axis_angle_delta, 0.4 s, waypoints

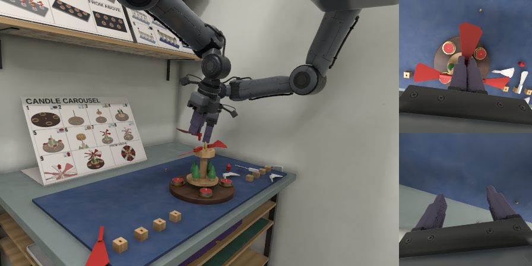R 519 -236 970, 14 10 -99, -57 82 0, 74. L 387 9 1053, 31 0 -95, 2 -100 0, 7. Base. Camera -136 644 1203, 61 -77 -19, -77 -63 7

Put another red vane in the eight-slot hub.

right position: 0.0 0.1 0.0; rotation: 0.99 0.06 0.14 0.1
left position: 0.3 -0.3 -1.5; rotation: -0.68 -0.63 -0.38 0.3; gripper: 0.0
base: 0.0 0.0 0.0
